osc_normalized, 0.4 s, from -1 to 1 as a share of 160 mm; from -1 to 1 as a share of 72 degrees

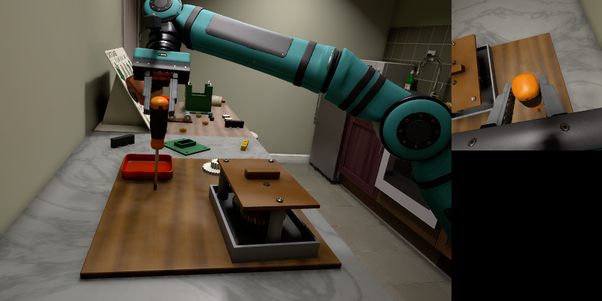R 912 -89 205, -12 66 -74, 98 19 2, 35. Camera 774 510 334, 1 -95 -32, -100 -4 9

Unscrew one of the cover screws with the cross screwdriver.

[0.043, -0.169, 0.024, 0.109, 0.025, -0.158, 0.46]
